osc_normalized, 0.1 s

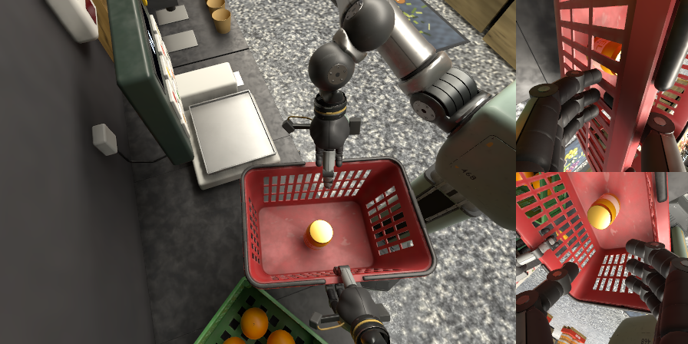R 433 -262 1335, 13 40 -91, -71 -60 -36, 52, tips 0 -36 145, 23 34 147, 0 34 147, -23 34 146. L 543 -72 1206, -33 -54 -77, -42 -65 63, 3, tips 0 11 145, 23 -10 147, 0 -10 147, -23 -10 147. Camera 708 -141 1865, -24 -37 -90, -80 60 -3

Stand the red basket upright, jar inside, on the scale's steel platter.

[-0.060, -0.021, -0.026, -0.003, -0.085, 0.055, 0.17, 0.000, 0.000, 0.000, 0.000, 0.000, 0.000, 0.000, 0.000, 0.000, 0.000, 0.000, 0.000, 0.002, 0.044, -0.009, -0.003, 0.002, -0.008, 1.00, 0.000, 0.000, 0.000, 0.000, 0.000, 0.000, 0.000, 0.000, 0.000, 0.000, 0.000, 0.000]
